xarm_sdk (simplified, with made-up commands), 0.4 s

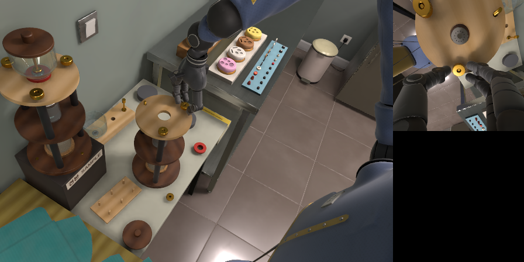R 672 -71 1096, 0 1 -100, 94 -35 0, 33, tips 0 -28 177, 15 27 178, -15 28 179. Camera 298 517 1816, 29 -56 -77, -75 -64 18
arm.set_servo_cartesian([671.9, -71.4, 1096.2, -179.8, -0.2, 69.6])
arm.set_gripper_position(185)
arm.move_thumb(0.0, -28.3, 176.8)
arm.move_index(15.2, 27.2, 178.4)
arm.move_middle(-15.2, 27.7, 178.6)

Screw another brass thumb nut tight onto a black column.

arm.set_servo_cartesian([671.0, -69.7, 1096.8, -179.9, -0.1, 69.2])
arm.set_gripper_position(172)
arm.move_thumb(0.0, -25.8, 176.8)
arm.move_index(15.2, 24.7, 178.4)
arm.move_middle(-15.2, 24.8, 178.6)
